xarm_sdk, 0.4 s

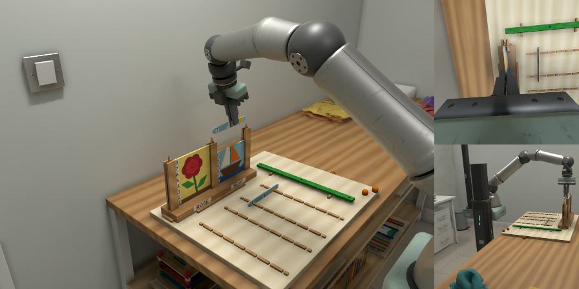R -80 -643 232, -28 -1 -96, -2 100 0, 3. Base. Camera 667 26 593, -65 -64 -40, -70 72 -2
arm.set_servo_cartesian([-80.5, -642.6, 232.3, -180.0, -16.0, -178.7])
arm.set_gripper_position(22)
base.move(0.0, 0.0, 0.0)

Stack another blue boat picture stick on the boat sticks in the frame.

arm.set_servo_cartesian([-80.5, -642.6, 212.3, -180.0, -15.9, -178.7])
arm.set_gripper_position(0)
base.move(-0.1, 0.0, 0.0)
